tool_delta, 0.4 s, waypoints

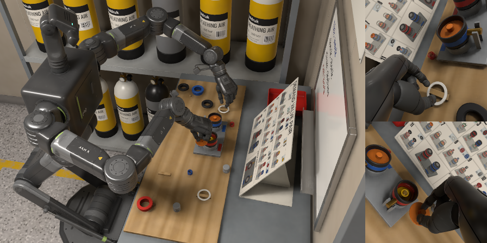R 17 1105 1017, -1 100 0, 99 1 13, 1, tips 16 35 125, 16 59 126, 6 44 69, -10 41 61, -21 40 55. L 126 1172 1286, 0 100 0, -53 0 85, 8, tips 15 -30 125, 15 -64 126, 7 -44 74, -9 -40 66, -22 -39 59. Base. Camera 2049, -4 70 71, 100 5 0

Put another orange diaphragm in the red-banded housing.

R540540508499500477499t500506498i501494498m500500500r500499501l501500500 L500500500500500500499t500500500i501501500m500501500r500500499l500500500 B500500500
